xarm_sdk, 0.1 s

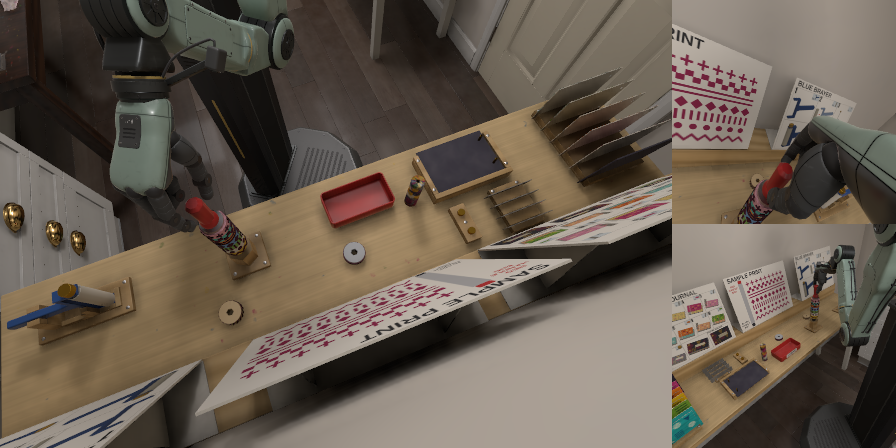R 81 -499 277, 17 -14 -98, -5 -99 14, 23, tips 20 27 149, 20 86 151, 8 52 89, -13 48 79. Base. Camera 359 -653 740, -12 34 -93, 97 22 -4
arm.set_servo_cartesian([81.2, -499.1, 276.8, 171.9, -10.0, -1.4])
arm.set_gripper_position(172)
arm.move_thumb(19.8, 26.8, 148.9)
arm.move_index(19.6, 86.2, 150.6)
arm.move_middle(7.7, 52.4, 89.2)
arm.move_ring(-13.3, 48.1, 79.4)
base.move(0.0, 0.0, 0.0)

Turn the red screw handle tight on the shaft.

arm.set_servo_cartesian([81.2, -500.2, 277.6, 174.5, -6.0, 5.6])
arm.move_thumb(19.6, 26.9, 148.9)
arm.move_index(20.0, 86.3, 150.5)
arm.move_middle(7.4, 52.9, 89.1)
arm.move_ring(-13.4, 48.4, 79.2)
